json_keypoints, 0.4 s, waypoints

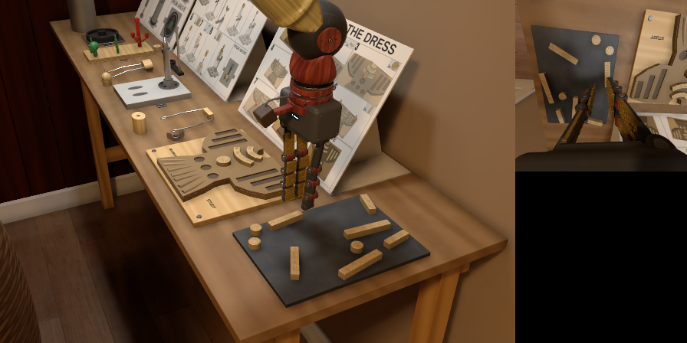R 592 -236 76, 2 6 -100, 24 97 6, 23. Camera -22 -696 579, 63 58 -52, 67 -74 0
{"arm": {"points": [590.0, -242.8, 196.1, 586.9, -256.8, 75.0, 597.1, -215.1, 77.6]}}

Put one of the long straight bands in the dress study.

{"arm": {"points": [568.0, -361.2, 188.0, 563.5, -381.2, 67.9, 571.4, -338.8, 68.2]}}
